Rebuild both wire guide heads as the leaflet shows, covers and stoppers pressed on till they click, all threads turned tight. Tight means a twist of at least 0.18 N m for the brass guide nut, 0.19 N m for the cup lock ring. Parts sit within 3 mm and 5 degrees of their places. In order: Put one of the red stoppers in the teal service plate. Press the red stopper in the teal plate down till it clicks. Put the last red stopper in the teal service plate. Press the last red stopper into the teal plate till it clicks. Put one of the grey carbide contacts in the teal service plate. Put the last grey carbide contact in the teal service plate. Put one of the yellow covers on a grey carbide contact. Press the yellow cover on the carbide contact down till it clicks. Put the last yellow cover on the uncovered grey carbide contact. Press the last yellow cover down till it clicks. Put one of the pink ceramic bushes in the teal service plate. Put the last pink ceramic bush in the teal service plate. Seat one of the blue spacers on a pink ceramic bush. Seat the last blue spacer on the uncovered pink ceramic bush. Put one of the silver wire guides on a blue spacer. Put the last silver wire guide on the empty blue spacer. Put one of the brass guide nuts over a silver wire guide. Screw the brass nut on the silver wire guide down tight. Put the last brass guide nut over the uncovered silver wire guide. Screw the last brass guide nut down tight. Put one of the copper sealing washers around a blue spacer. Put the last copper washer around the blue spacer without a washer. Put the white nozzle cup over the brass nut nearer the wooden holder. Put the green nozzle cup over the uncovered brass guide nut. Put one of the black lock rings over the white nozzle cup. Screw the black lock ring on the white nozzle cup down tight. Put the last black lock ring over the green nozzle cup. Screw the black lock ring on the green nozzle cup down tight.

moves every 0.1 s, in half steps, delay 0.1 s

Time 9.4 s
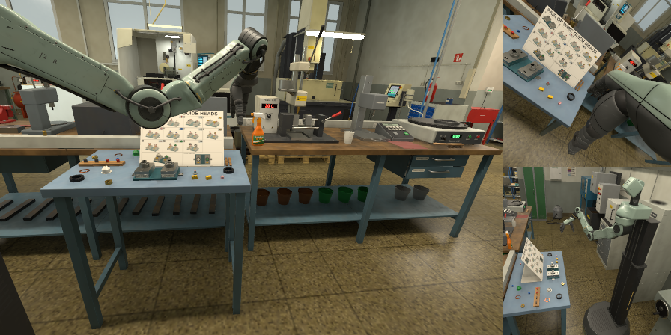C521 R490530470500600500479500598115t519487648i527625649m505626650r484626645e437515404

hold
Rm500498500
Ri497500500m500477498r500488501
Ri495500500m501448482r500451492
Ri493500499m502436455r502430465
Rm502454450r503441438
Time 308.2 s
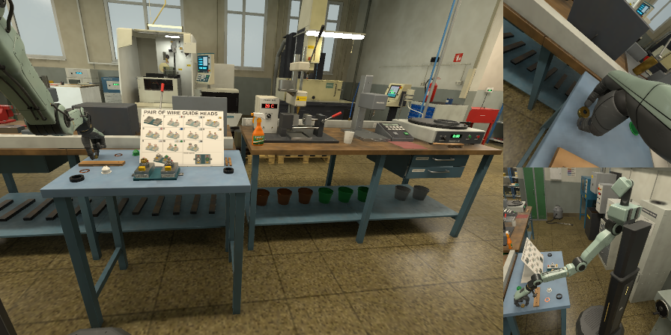C521 R297602549500600500485500599015t520533648i520581650m508552589r487548579e339534441

Rt500499501i500501501m500500501r500500501
Rt500498501i500501501
Rt500503499i500497499m500500501r500501500
Rt500510498i501489498m500500496r500500496
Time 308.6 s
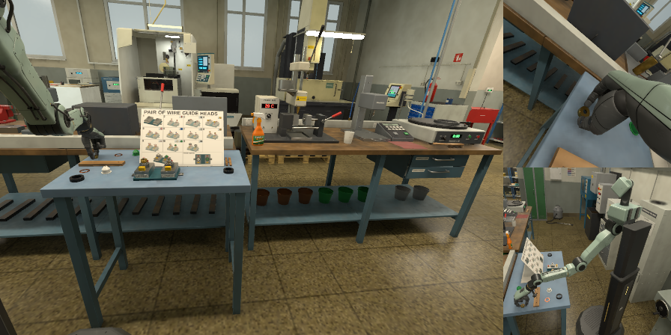C521 R297602549500600500485500599012t520535649i520580650m508552589r487548579e339534441

hold
Rt501508498i501492498m500500496r500500497
Rt501510498i501491498m500500496r500500497
Rm500500496r500500497
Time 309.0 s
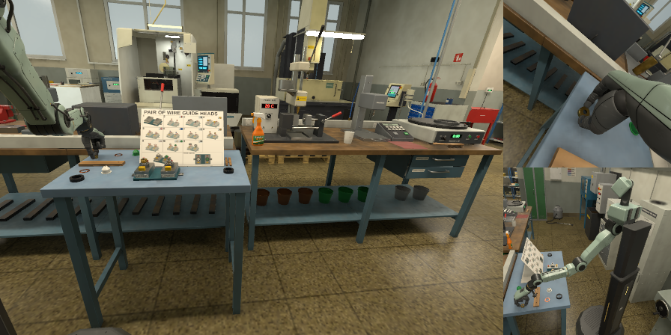C521 R297602549500600500485500599009t519537648i521577650m508552584r487548574e339534441

Rm500500496r500501497
Rm500500496r500501497
hold
R500500500m500501497r500501497
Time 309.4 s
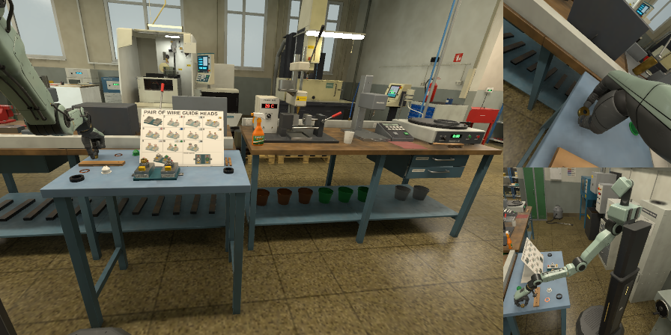C521 R297602549500600500485500599009t519537648i521577650m509552579r487549571e339534441

R500490500
R502478499
R511460495m500501499r500502499
R528448488499500498500
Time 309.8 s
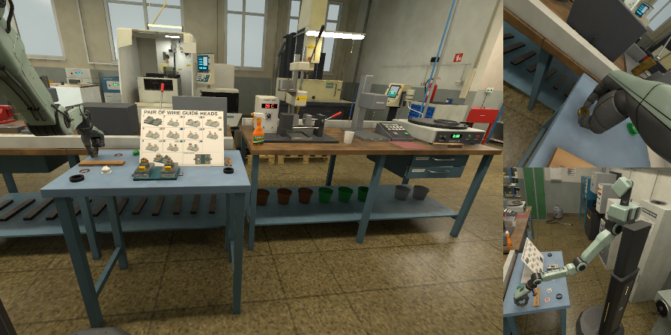C521 R297599549500600500485500599009t519537648i521577650m509553576r487550568e340534440

R551454475
R572468465
R587478458499498498500
R593482456
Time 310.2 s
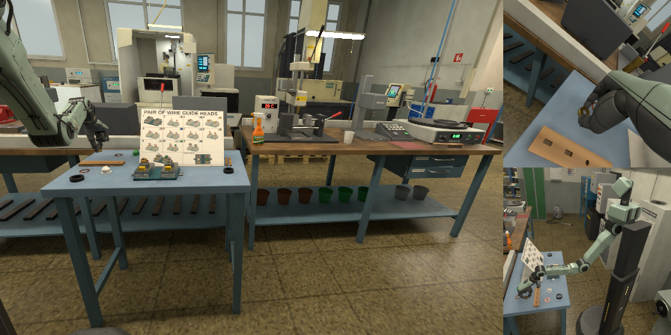C521 R309590542500600501485499599009t519537648i521577650m509554576r487552567e346542434

R595484455
R595486455
R592484455498498497500
R592484455
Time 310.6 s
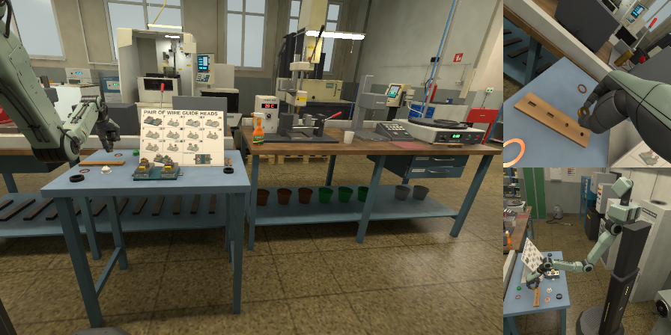C521 R330586533501600501484499599009t519537648i521577650m509554576r487552567e356550423

R595484455
R596484457
R595484460
R597484463499500498500
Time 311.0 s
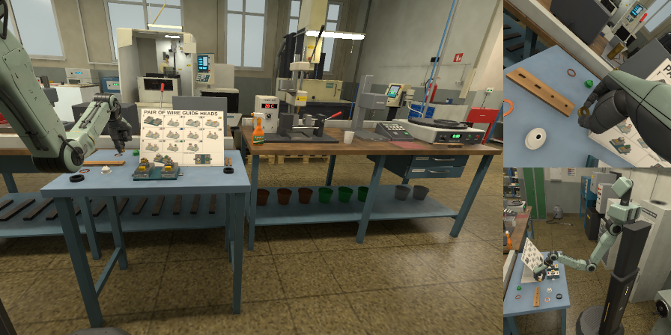C521 R350582523502600501483499599009t519537648i521577650m509554576r487552567e364555414

R598484465
R600484468
R601486470
R602488474498502501500
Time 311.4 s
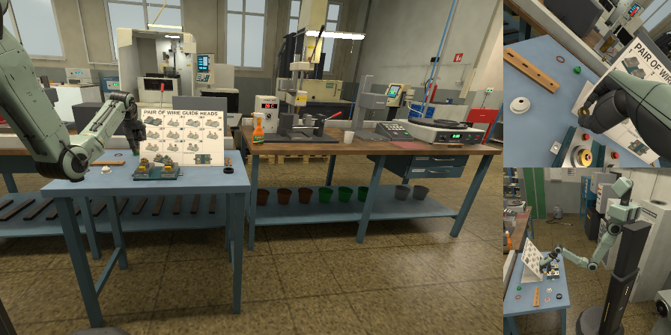C521 R372579515502600501483499599009t519537648i521577650m509554576r487552567e370557408

R600492475
R602498474498502501500
R602500474498502501500t502509498
R598502476
